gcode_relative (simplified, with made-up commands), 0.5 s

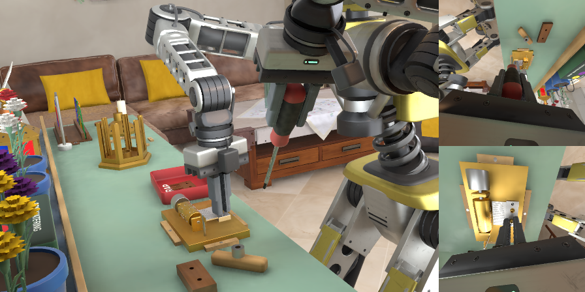R 350 5 38, 0 0 -100, -96 -28 0, 8. L 328 225 241, -1 -53 -85, 97 -21 13, 29. Base. Camera 648 797 388, -35 -90 -27, -92 38 -9

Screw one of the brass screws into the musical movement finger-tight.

T1 G91 G1 X0.0 Y0.1 Z0.0 A-0.3 B0.0 C4.7 S12.7
T2 G91 G1 X0.0 Y0.0 Z0.0 A0.0 B0.0 C0.0 S18.8
